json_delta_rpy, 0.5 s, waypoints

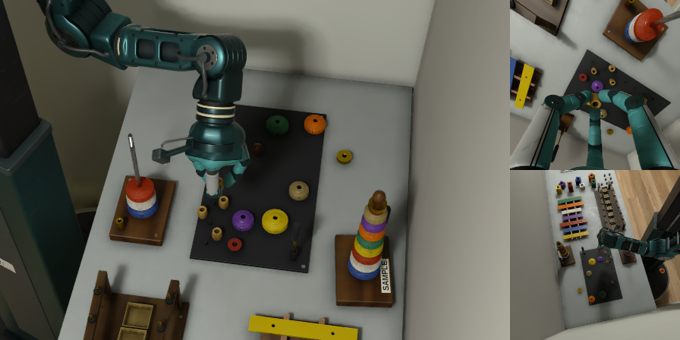R 29 -368 168, 0 -1 -100, 92 38 0, 13, tips 0 -14 152, 13 8 152, -14 8 152. Base. Camera -667 -820 1332, 52 28 -81, 49 -87 1

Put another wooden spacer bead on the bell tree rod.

{"arm": {"position": {"x": -25.0, "y": 134.9, "z": 90.8}, "rotation": {"roll": 0.4, "pitch": 0.1, "yaw": -0.1}, "grip": 0.00, "thumb": {"thumb_x": 0.0, "thumb_y": 6.6, "thumb_z": -3.6}, "index": {"index_x": -10.5, "index_y": -5.7, "index_z": -5.6}, "middle": {"middle_x": 8.8, "middle_y": -5.3, "middle_z": -4.8}}}
